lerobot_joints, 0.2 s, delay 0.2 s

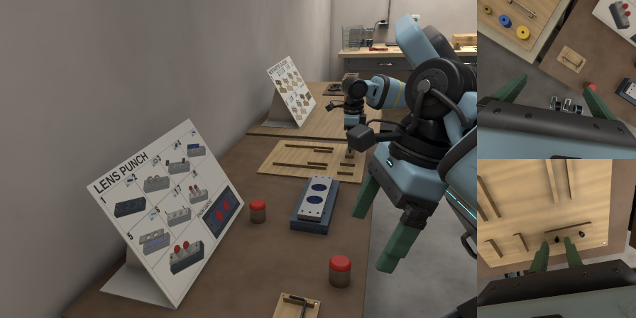R joints 121 117 -69 122 101 -105 27, 255 -557 46, -1 0 -100, -34 -94 0, 30. L joints 157 52 -75 111 107 -110 63, 449 255 245, 34 -1 -94, -1 -100 1, 110. Torso joints 286. Base. Camera 606 680 556, 5 -91 -40, -100 -2 -7
{"right_j1.pos": 120.7, "right_j2.pos": 117.0, "right_j3.pos": -68.5, "right_j4.pos": 121.9, "right_j5.pos": 101.1, "right_j6.pos": -104.6, "right_j7.pos": 26.5, "right_grip.pos": 28, "left_j1.pos": 157.0, "left_j2.pos": 52.4, "left_j3.pos": -74.9, "left_j4.pos": 111.2, "left_j5.pos": 107.1, "left_j6.pos": -109.5, "left_j7.pos": 62.7, "left_grip.pos": 100, "t1.pos": 286.2, "forward.pos": 0.0, "left.pos": 0.0, "turn_left.pos": 0.0}

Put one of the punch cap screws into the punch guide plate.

{"right_j1.pos": 115.9, "right_j2.pos": 117.9, "right_j3.pos": -67.3, "right_j4.pos": 121.8, "right_j5.pos": 101.4, "right_j6.pos": -100.7, "right_j7.pos": 25.7, "right_grip.pos": 28, "left_j1.pos": 157.0, "left_j2.pos": 52.4, "left_j3.pos": -74.9, "left_j4.pos": 111.2, "left_j5.pos": 107.2, "left_j6.pos": -109.6, "left_j7.pos": 62.7, "left_grip.pos": 100, "t1.pos": 286.1, "forward.pos": 0.1, "left.pos": 0.0, "turn_left.pos": 0.0}
